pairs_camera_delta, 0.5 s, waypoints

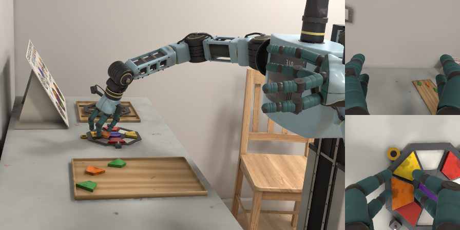R -251 47 1692, -37 82 43, 51 -21 83, 29, tips 19 -23 130, 19 22 130, -19 26 131, -19 -25 131. L 168 -64 820, -98 -6 21, 20 -57 79, 112, tips 19 66 131, 19 -66 131, -19 -66 131, -19 66 131. Base. Camera 585, 7 -96 -28

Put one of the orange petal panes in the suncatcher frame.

R: position x=-1 y=+8 z=+1 grip=+1 thumb thumb_x=+0 thumb_y=-1 thumb_z=+0 index index_x=+0 index_y=+0 index_z=+0 middle middle_x=+0 middle_y=-5 middle_z=-1 ring ring_x=+0 ring_y=+5 ring_z=-1 | L: position x=+0 y=+0 z=+0 | base forward=+0 left=+0 turn_left=+0.0
